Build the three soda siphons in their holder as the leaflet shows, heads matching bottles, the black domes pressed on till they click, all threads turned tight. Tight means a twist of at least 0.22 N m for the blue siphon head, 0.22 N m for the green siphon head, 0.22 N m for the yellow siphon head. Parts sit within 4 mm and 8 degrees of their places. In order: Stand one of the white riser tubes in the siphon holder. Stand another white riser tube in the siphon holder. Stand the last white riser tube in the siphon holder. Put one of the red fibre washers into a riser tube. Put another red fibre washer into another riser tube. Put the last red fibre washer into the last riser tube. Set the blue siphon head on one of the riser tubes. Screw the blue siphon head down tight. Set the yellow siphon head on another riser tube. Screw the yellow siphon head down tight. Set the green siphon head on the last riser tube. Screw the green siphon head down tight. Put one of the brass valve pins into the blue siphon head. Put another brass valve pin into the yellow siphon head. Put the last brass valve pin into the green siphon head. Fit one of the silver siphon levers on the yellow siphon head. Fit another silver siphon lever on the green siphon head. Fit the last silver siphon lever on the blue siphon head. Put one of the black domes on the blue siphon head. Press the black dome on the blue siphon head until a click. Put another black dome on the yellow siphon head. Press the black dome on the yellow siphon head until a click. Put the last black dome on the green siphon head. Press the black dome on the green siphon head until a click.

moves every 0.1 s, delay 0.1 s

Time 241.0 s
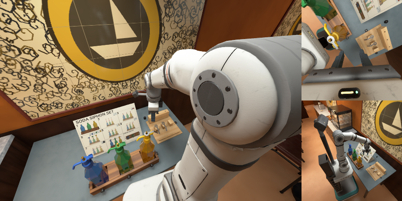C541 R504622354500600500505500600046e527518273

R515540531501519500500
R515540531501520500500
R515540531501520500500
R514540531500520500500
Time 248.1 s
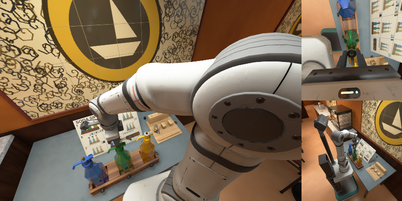C541 R460626317500600500464500593027e526518272

R500501500
hold
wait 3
R500501500
R499502500
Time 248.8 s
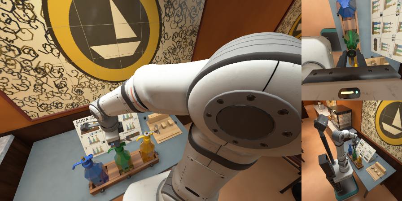C541 R460627317500600500465500594027e525518273

R499503500500501500500
R499504500
R500505500
R500506500
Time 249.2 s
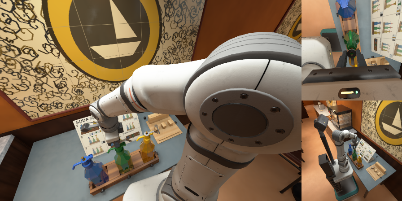C541 R460629317500600500465500594027e524518273

R500506500
R500505500
R500505500
R500505500
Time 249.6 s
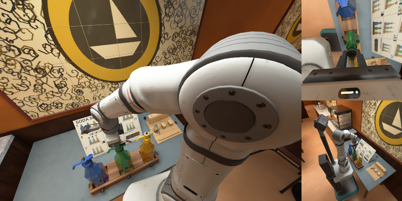C541 R460631317500600500465500594027e523519274

R500505500
R500505500
R500505500
R500505500
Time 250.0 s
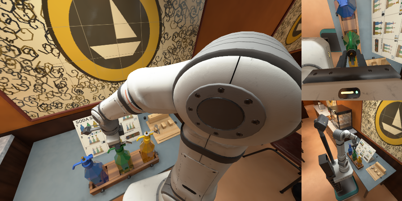C541 R460633317500600500465500594027e522519275

R500504500
hold
R500501500
hold
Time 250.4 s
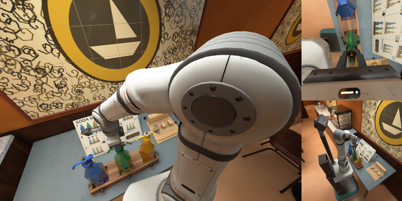C541 R460635317500600500465500594027e521519276

hold
R500500500
hold
hold
hold
R500500500500500500515
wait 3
R500497500
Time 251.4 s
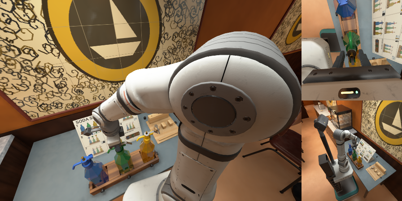C541 R460635317500600500465500594042e521519276

R500491500
R502484503500501500504
R506477508500504500500
R512473516500508500500
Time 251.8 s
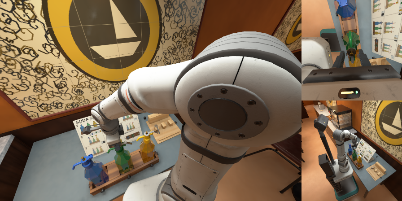C541 R460633317500600500465500594042e523519274

R518471525500513500500
R521474531500516500500
R521483532500517500500
R521495531500517499500
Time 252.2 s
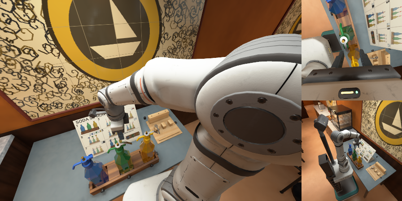C541 R467620327499600500482500598046e528518271

R521510531500517499500
R521523533501517500500
R522533534501518500500
R523538534500519500500
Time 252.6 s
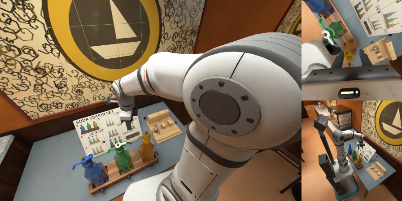C541 R475623340500600500507500600046e524519275

R523540534500519500500
R523541535501519499500
R523541535501519499500
R523541534501519500500
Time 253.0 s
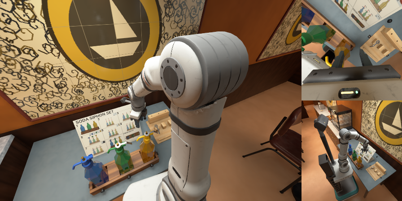C541 R485639355500600500534500594046e517521291

R523540535500519500500
R523540535500519500500
R523541535501520500500
R523540534501520500500
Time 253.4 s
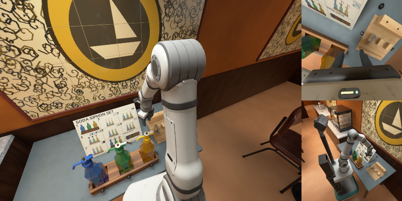C541 R495656369500600499559501581046e514528311

R522540534501519500500
R522540535501519500500
R522539534501519500500
R521537530500517500500
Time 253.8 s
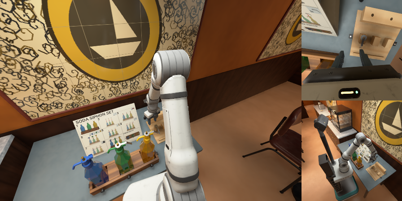C541 R504673384499600500580501561046e515539331

R516535523500513500500
R509532515501508499500
R504525508501504499500
R501517503
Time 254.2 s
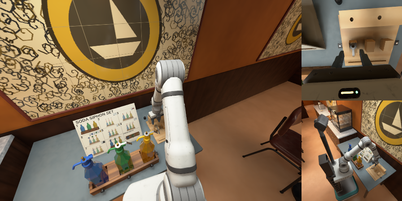C541 R511688394500600499590500544046e518551344

R501509500
hold
R500500499
R500500500
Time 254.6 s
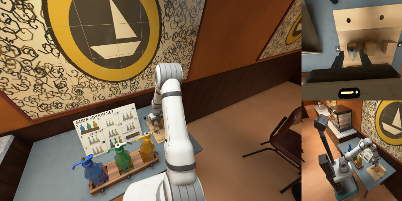C541 R511693395500600500590500543046e518554347

hold
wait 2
R500505500
R500510499
R500515499
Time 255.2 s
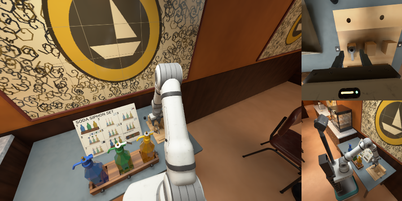C541 R511694395500600500590500543046e517555348

R500516500500501500500
R500511500
hold
hold
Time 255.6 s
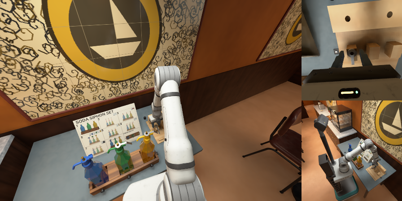C541 R511700394500600500591500542046e517559351

R500499500500500500472
R500500500
hold
hold
